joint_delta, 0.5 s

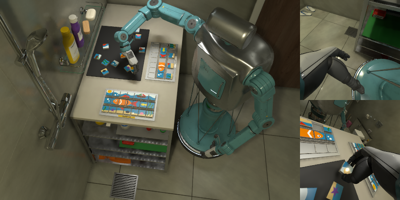R joints 55 81 -58 94 120 -70 -84, 406 -398 864, 0 0 -100, 7 100 0, 36, tips 15 20 124, 21 71 125, 4 71 125. L joints -8 18 -16 68 52 -37 1, 213 190 472, -42 -51 -75, -87 -3 50, 96, tips 15 12 123, 21 -106 124, 4 -106 125. Torso joints 262. Base. Camera 954 572 2219, -31 -44 -84, -82 57 0

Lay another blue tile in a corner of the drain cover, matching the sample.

R533485462564481414399485t501510498i499494499m500496499 L502499499496502501497500 T501 B500500500
